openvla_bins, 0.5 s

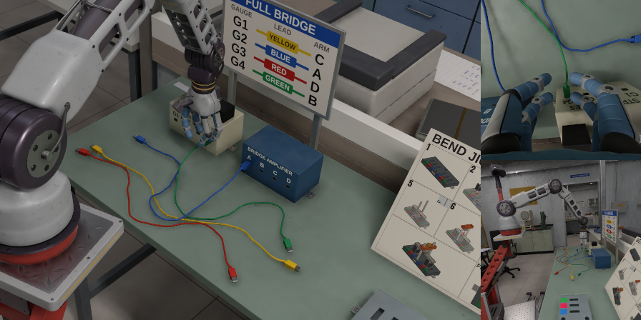R -105 -65 1702, -8 77 63, -68 -51 53, 27, tips 18 -22 147, 18 21 147, -18 24 147, -18 -22 147. Base. Camera 1141, 6 -76 -64

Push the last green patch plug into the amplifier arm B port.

142 153 90 125 183 172 54 128 128 128 128 128 128 128 128 129 128 128 128 128 128 128
